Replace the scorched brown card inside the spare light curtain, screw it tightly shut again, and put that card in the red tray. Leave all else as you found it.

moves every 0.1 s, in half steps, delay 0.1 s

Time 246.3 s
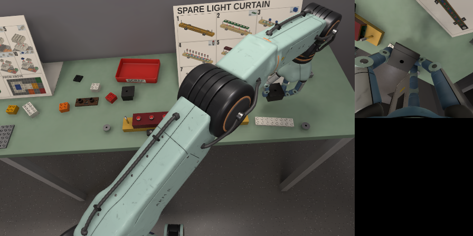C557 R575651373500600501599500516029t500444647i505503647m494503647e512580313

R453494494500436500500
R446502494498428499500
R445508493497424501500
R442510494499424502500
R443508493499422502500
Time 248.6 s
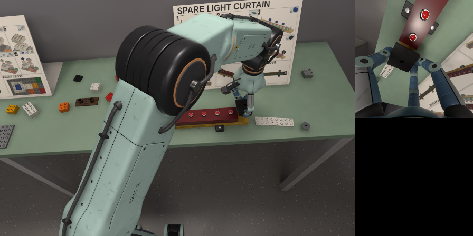C557 R545659369500600500497500600029t500444647i505503647m494503647e493557311

R501514498
R500504500
hold
hold
hold
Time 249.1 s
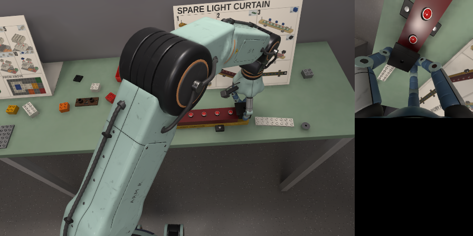C557 R545662369500600500497500600029t500444647i505503647m494503647e494558311

R500510500
R500520500
R500522500
R500520500
R500512500
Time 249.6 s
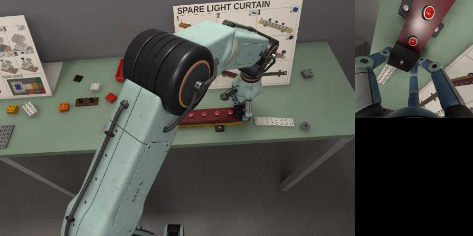C557 R545666369500600500497500600029t500444647i505503647m494503647e494560312

R500504500
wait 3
R500500500t500489499i504502500m496502500
Rt500487498
Rt500487498m496503500
Rt500493499i504502500m496503500
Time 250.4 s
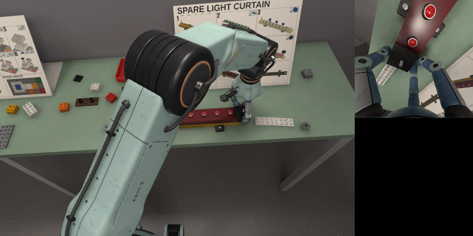C557 R545668369500600500497500600038t500437646i507504647m492504647e495561313

Rt500499501i504502500m496503500
Rt500501502i504502500m496502500
Rt500502502i504503500m496502500
Ri504503500m496502500
Rt500501500i504503500m497502500
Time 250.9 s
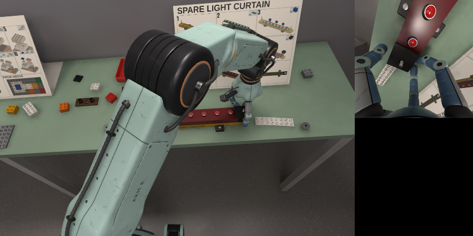C557 R545668369500600500497500600049t500431647i513507647m487508647e495561313

hold
hold
R500490500t500501500
R500476500
R500458500t500501500
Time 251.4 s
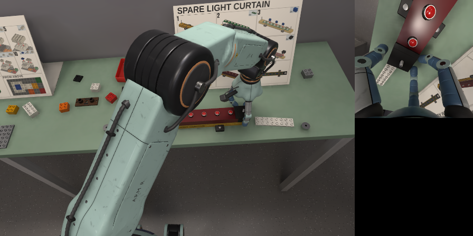C557 R545667369500600500497500600054t500433647i516510647m484509647e494560313

R500448500
R500454500
R500470500
R500486500
hold
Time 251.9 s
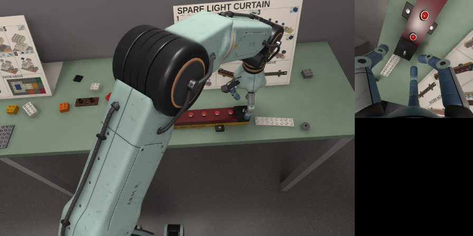C557 R545656369500600501497499600054t500434647i517510647m484509647e492556310

hold
R512500498500494500500t500513500i505503500m495503500
R524498492500486500500t500519500
R547496484500476500500t500517500
R567494477500464500500t500512500
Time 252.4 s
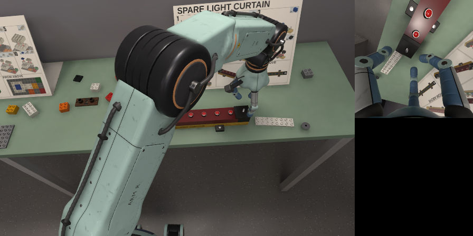C557 R547655368500600500492500600051t500445647i520512647m481511647e493557310

R575492474500458500500t500512500m499501500
R582492472500456500500t500512500
R582492472500456500500t500513500
R582492472501456498500t500513500
R582492472501454498500t500503499i496497498m504497498
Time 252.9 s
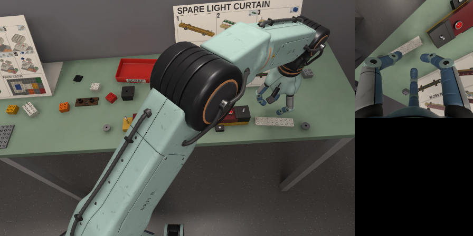C557 R568653361499600500455499589040t500466647i521513647m479513647e505564307

R582492472499454497500t500508496i488493494m512493494
R582494472499456497500t500503500i501500500m499500500
R577498474500458500500
R564516478500464500500i507504503m493504503
R547536484501474498500
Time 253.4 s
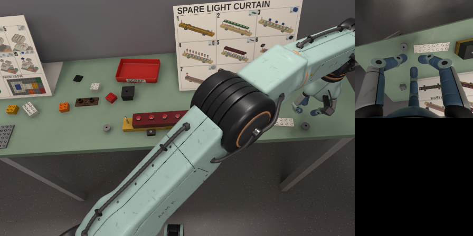C557 R590651354500600500422500562029t500475646i519511645m481511645e519578305

R524548492501486498500
R507552498
R500546500
R500532500
R500516500
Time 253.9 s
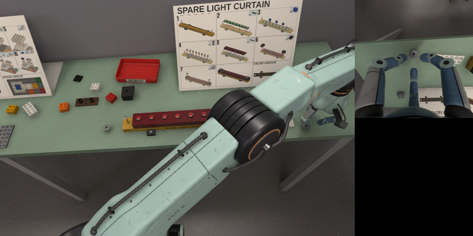C557 R597663352500600500415500552034t500475647i522512647m479512646e524588304

R500506500
hold
hold
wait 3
R500510500
R499520502
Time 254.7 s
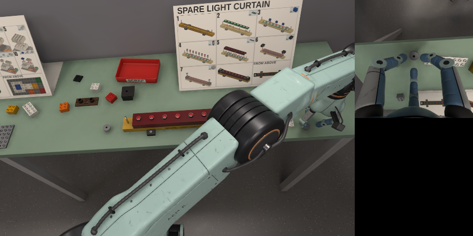C557 R597665352500600500415500552034t500475647i522512647m479512646e525588304

R499530502
R500534500
R500530500
R502522501
R500514500
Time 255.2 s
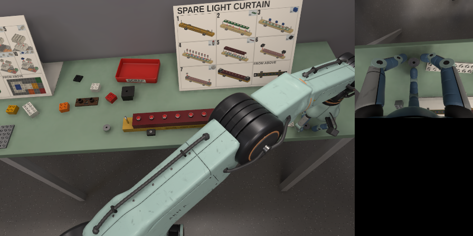C557 R597673352500600500415500552034t500475647i522512647m479512646e525591305

hold
hold
Rt500505500i496498500m504498500
hold
Rt500506500i495498500m504498500
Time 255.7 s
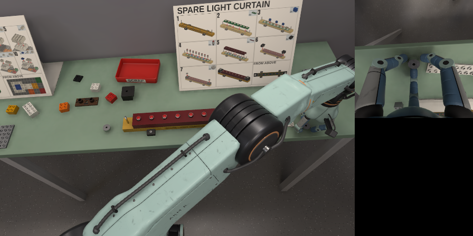C557 R597674352500600500415500552030t500477647i520511647m480512647e525592305

Rt500506500i495497500m504498500
Rt500505500i496497500m504498500
Rt500503498i496498498m504498498
Rt500509495i488493493m512493494
Rt500516491i481489488m519489488
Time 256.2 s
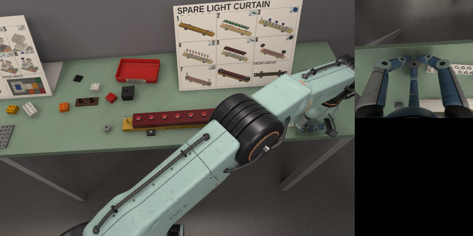C557 R597674352500600500415500552022t500482647i516510647m483510647e525592305

R500498500t500518491i479488487m521487487
R500486500
R500472500m520488488
R500458500t500516492i481487488
R500450500
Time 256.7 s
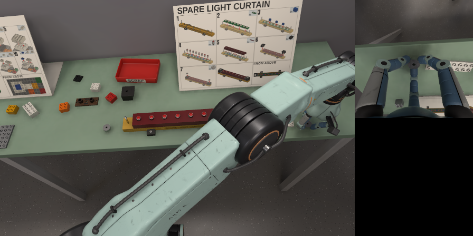C557 R597670352500600500415500552020t500483646i515510646m484510646e525590305

R500448500
R500446500
R496444500
R486442503500496500500
R460458508500488500500
